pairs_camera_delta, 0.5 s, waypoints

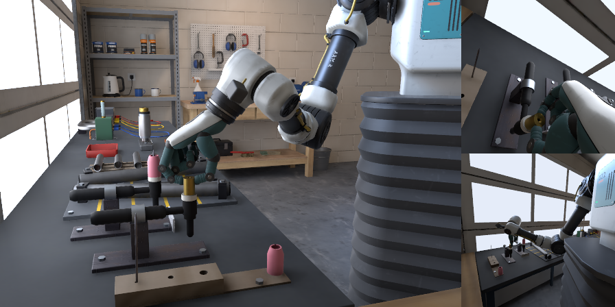R -74 58 666, 0 98 19, -100 0 2, 7, tips 17 31 107, 18 61 108, 6 45 63, -10 42 56, -22 41 51. Base. Camera 320, 0 -98 -20

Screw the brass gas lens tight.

position x=+4 y=+0 z=-2 rotation rx=+1.0 ry=+46.1 rz=+8.9 grip=-7 thumb thumb_x=+1 thumb_y=+9 thumb_z=-5 index index_x=+2 index_y=-11 index_z=-6 middle middle_x=+0 middle_y=+0 middle_z=+0 ring ring_x=+0 ring_y=+0 ring_z=+0 little little_x=+1 little_y=-1 little_z=+1 | base forward=+0 left=+0 turn_left=+0.0
